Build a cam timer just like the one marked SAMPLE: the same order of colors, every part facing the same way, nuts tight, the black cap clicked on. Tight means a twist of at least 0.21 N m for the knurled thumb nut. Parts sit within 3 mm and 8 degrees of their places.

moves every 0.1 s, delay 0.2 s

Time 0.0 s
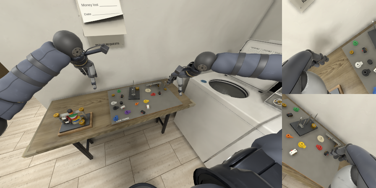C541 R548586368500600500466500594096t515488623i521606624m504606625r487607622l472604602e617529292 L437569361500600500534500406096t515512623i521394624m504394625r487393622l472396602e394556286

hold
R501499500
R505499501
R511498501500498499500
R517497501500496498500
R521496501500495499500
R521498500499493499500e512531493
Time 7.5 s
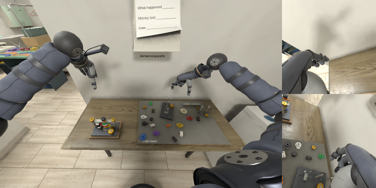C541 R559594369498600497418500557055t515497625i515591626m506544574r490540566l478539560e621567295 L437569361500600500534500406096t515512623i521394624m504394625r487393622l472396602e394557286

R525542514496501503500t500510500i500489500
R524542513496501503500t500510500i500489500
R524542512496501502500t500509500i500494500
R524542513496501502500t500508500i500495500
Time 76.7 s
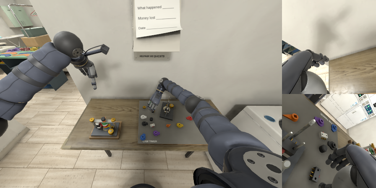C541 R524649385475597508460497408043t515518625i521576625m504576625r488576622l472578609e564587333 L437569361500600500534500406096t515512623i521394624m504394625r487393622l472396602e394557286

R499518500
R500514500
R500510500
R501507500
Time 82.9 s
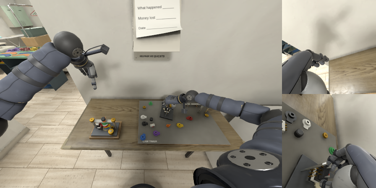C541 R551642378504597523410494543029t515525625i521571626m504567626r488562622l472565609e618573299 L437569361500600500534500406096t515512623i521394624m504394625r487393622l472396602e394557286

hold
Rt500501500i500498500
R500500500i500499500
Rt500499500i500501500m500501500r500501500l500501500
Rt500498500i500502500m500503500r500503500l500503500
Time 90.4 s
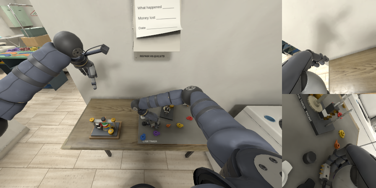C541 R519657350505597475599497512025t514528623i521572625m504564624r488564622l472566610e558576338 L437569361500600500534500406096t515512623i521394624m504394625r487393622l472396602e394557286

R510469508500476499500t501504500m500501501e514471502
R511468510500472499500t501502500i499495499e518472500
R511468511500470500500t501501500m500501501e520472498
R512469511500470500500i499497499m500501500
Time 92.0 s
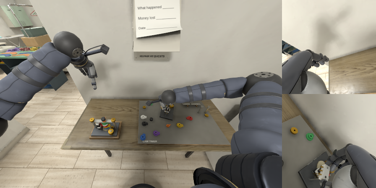C541 R538626367525597506485498599027t515525624i521570625m504566625r488562622l472565610e603550319 L437569361500600500534500406096t515512623i521394624m504394625r487393622l472396602e394557286

R513500510500470500500t501503500i500497499
R513500511500470501500t501502500
R513501510500472501500
R512502510500475501500t500502500m500501500
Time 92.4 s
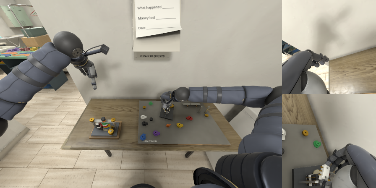C541 R544626372520597516443498582028t515525625i521570626m504565625r488562622l472565610e615554306 L437569361500600500534500406096t515512623i521394624m504394625r487393622l472396602e394557286

R511505509500477500500i499498500
R508513507501482500500
R505520505501488500500
R503515502500494500500t500502499
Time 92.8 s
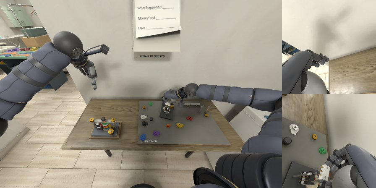C541 R549627377511597522415498553029t515524625i521570625m504566625r488562622l472565610e618555302 L437569361500600500534500406096t515512623i521394624m504394625r487393622l472396602e394557286

hold
hold
hold
hold
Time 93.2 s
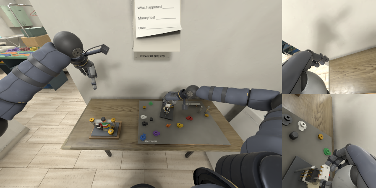C541 R550633378508597524410497544029t515525624i521571626m504566625r488562622l472565610e617556303 L437569361500600500534500406096t515512623i521394624m504394625r487393622l472396602e394557286

Rt501503500i500497500
R500500501498500501500t501504500
R501501501495500502500i500497499
R501501501493501503500t500503499
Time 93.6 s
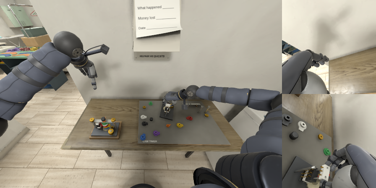C541 R550633378508597524410497544029t515525624i521570626m504566625r488562622l472565610e617556303 L437569361500600500534500406096t515512623i521394624m504394625r487393622l472396602e394557286

R501501501493501503500t500502499
R500502500494501503500i500498500
R500504500
R500506500t501504500i500496500m500499500
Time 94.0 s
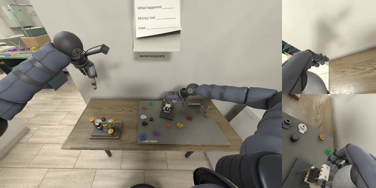C541 R551633378505599515411497545028t515525624i521570625m504566625r488562622l472565610e616556305 L437569361500600500534500406096t515512623i521394624m504394625r487393622l472396602e394557286

R500507500i500496499
R500506500
Rt500503499i500497499
hold
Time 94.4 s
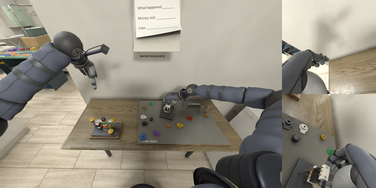C541 R550636378503599512411497546028t515525625i521570626m504566625r488562622l472565610e615556306 L437569361500600500534500406096t515512623i521394624m504394625r487393622l472396602e394557286

Rt500502500i500498500
Rm500501500
R500502499
R500506499
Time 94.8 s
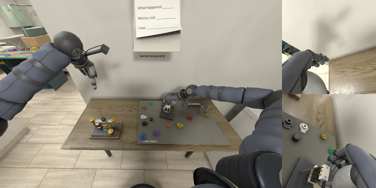C541 R550637378503599512411497545028t515524624i521570626m504565625r488562622l472565610e615557306 L437569361500600500534500406096t515512623i521394624m504394625r487393622l472396602e394557286

R500507500
R500506500
R500503500
R500501500t500502499
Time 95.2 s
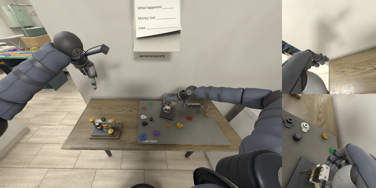C541 R550639378503599512411497545029t515524625i521570626m504566625r488562622l472565610e615557307 L437569361500600500534500406096t515512623i521394624m504394625r487393622l472396602e394557286

hold
hold
hold
Rt500501500i500499500
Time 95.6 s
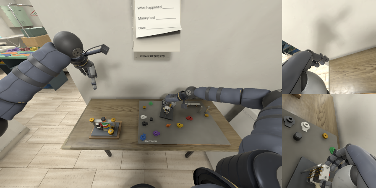C541 R550639378503599513411497545029t515524624i521570626m504566625r488562622l472565610e615557307 L437569361500600500534500406096t515512623i521394624m504394625r487393622l472396602e394557286

Rt500500501i500501500
Rt500498500i500502500m500502500r500502500l500502500
Rt500497500i500503500m500503500r500503500l500503500
Rt500496500i500504500m500505500r500505500l500505500
Rt500497500i500502500m500506500r500510500l500510500
hold
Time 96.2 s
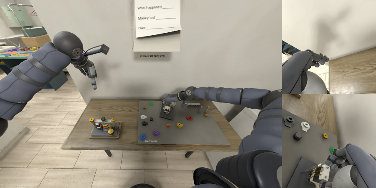C541 R550639378503599512411497545034t515522625i521573626m504569625r488565622l472567610e615557307 L437569361500600500534500406096t515512623i521394624m504394625r487393622l472396602e394557286

hold
Rr500502500
Ri500499500
R500498500
R500494500
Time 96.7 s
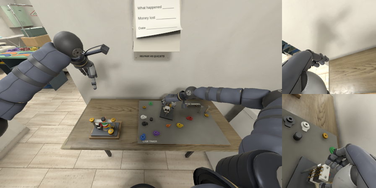C541 R550639378503599512411497545040t515520625i521575626m504574625r488574622l472576610e615557307 L437569361500600500534500406096t515512623i521394624m504394625r487393622l472396602e394557286

R500486500
R500478499
R499474499
R500476500
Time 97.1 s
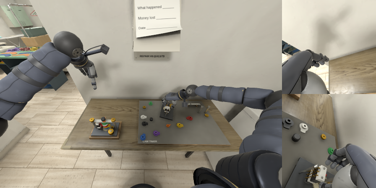C541 R551635378503599513411497546039t515519625i521574626m504574625r488574622l472576610e615557306 L437569361500600500534500406096t515512623i521394624m504394625r487393622l472396602e394557286

R500483500
hold
R500499500
R500500500
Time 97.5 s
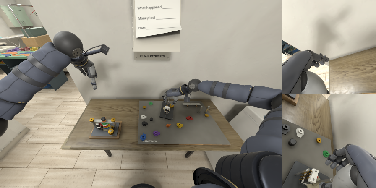C541 R550626378503599513411497546039t515519625i521574626m504574625r488574622l472576610e617556303 L437569361500600500534500406096t515512623i521394624m504394625r487393622l472396602e394557286

hold
B500500498
B500500490
B500500479
L502500500 B500500469
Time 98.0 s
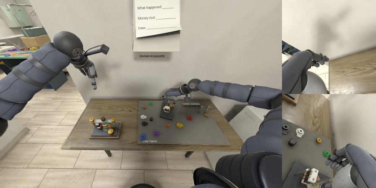C541 R551626378503599512411497545039t515519625i521574626m504574625r488574622l472576610e617556303 L437569361500600500534500406096t515512623i521394624m504394625r487393622l472396602e394557286

R503500500 B500500460
B500500451
R501500499 L501499500 B500500442
L501499500 B500500436
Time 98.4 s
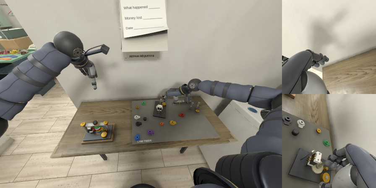C541 R551626378503599512411497546039t515519625i521574626m504574625r488574622l472576610e616556305 L437569361500600500534500406096t515512623i521394624m504394625r487393622l472396602e393557284

R501500499 B500500431
L501500500 B500500427
B500500424
B500500423
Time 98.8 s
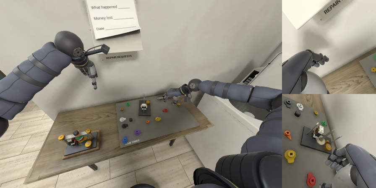C541 R551626378503599512411497546039t515519625i521574626m504574625r488574622l472576610e615556306 L438569361500600500534500406096t515512623i521394624m504394625r487393622l472396602e393557283

B500500423
B500500424
B500500427
B500500432
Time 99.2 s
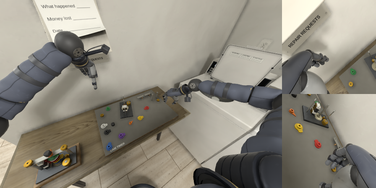C541 R551626378503599512411497545039t515519625i521574626m504574625r488574622l472576610e615556306 L438569361500600500534500406096t515512623i521394624m504394625r487393622l472396602e393557283

B500500438
B500500446
B500500454
L498500499 B500500462
